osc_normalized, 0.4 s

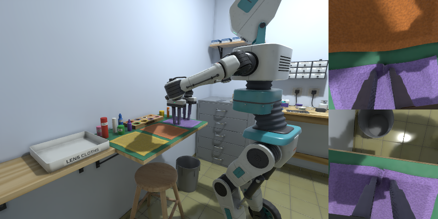R 485 108 15, -1 7 -100, -97 -24 -1, 28. L 453 241 15, 2 -7 -100, 97 25 0, 26. Base. Camera -319 969 336, 76 -61 -21, -62 -78 -1

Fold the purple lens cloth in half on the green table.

[0.000, 0.000, 0.000, -0.002, -0.004, -0.001, 0.72, -0.002, 0.003, 0.000, -0.008, 0.007, 0.001, 0.71, 0.000, 0.000, 0.000]
